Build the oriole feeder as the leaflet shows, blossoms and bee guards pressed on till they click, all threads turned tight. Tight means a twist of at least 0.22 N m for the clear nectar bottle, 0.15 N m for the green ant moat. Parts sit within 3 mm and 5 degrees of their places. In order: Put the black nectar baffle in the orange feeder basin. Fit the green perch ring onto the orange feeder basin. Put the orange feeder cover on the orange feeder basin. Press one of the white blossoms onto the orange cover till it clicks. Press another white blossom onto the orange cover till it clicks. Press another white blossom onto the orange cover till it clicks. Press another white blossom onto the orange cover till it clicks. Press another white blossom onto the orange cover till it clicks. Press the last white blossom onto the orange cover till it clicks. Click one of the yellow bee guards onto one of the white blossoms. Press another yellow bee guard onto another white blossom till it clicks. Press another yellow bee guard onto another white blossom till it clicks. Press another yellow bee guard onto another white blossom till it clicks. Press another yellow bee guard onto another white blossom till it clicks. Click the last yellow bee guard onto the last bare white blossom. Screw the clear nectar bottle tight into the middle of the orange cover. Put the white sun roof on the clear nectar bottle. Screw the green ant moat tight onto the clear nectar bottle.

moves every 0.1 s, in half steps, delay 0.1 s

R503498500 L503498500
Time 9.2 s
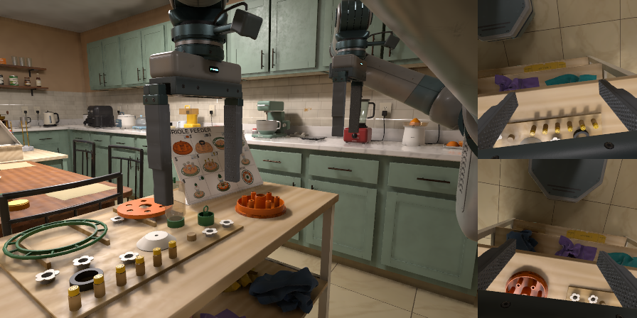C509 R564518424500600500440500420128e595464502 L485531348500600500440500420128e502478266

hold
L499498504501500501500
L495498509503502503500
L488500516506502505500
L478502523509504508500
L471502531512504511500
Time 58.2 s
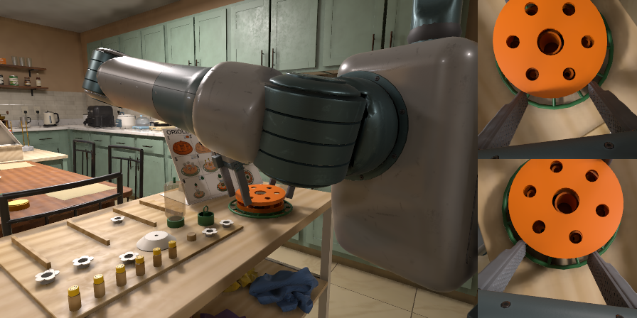C509 R535575492473595486454500589097e638504499 L501575475527595514546500411096e437487398

hold
hold
hold
hold
R496498496500500500500 L504498498500500497500
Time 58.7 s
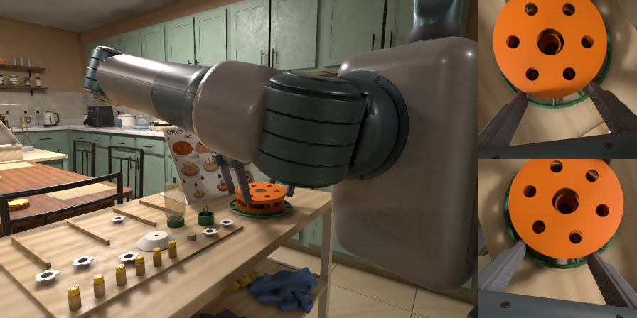C509 R535574492473595486454500589097e638503498 L501574475527595514546500411096e437486397

R494500497499500499500
R494502497498500496500 L506500500498500496500
R494504497498500496500 L506500500497500497500
R494506497498500493500 L506500500496500496500
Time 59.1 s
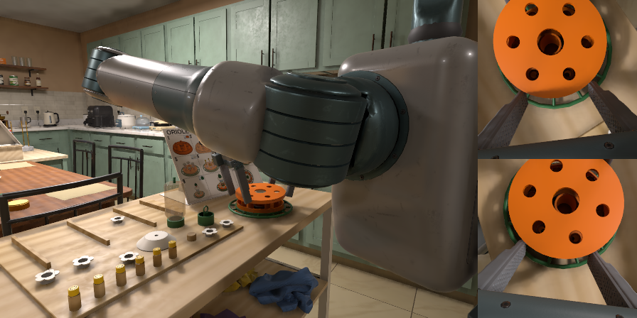C509 R535575492475596485454502589097e637503499 L501574475527595513546499411096e437487397

R494506497498500493500
R493506499498500493500 L506498500497498494500
R493504499500500494500 L506500500
R494504497500500494500 L506500500498498496500
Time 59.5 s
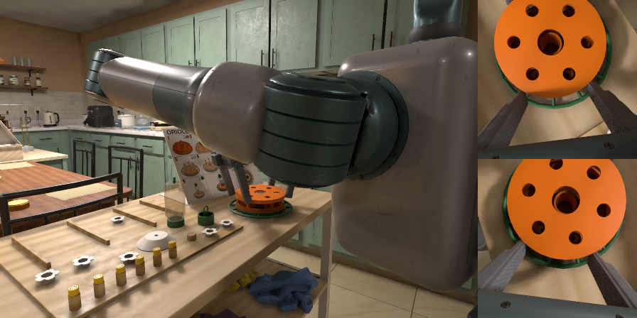C509 R535576493480597484454505588097e634502499 L501574475528595511547496412096e437488398

R494502497500500494500 L507500498498500496500
hold
L507498498500500497500
R496498496
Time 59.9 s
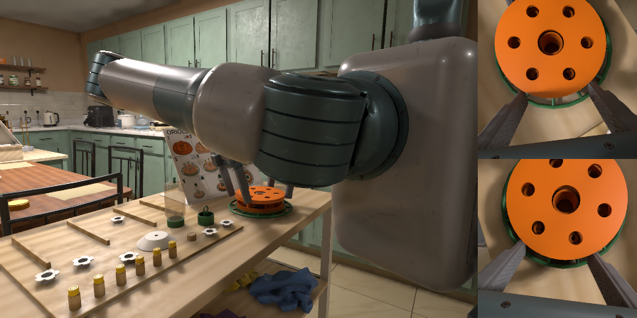C509 R535577493483597484453506588097e631502500 L501575475529595510548495412096e437488398

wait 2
R496500496 L508498500500500497500
R497500497499500501500 L508498500499500499500
R497502497 L508500500
R496502496 L508502500
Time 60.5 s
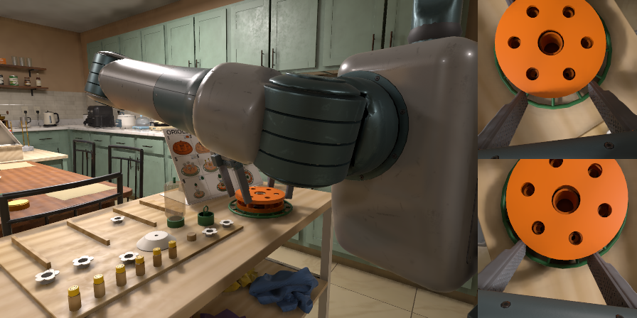C509 R535578493484597484453507588097e631502500 L501575475529595510548494412096e438488399

R496504496499502501500 L507504498
L507504498
hold
R496498496
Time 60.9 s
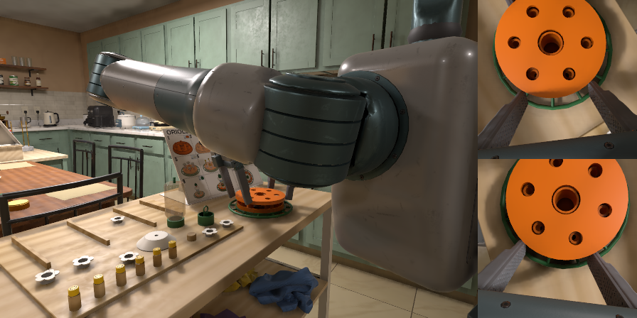C509 R535579493484597483453507588097e631503500 L501576475528595509548494413096e438489399

hold
hold
R496500496 L506500500
R496502496 L506504500
R496504496 L506506500
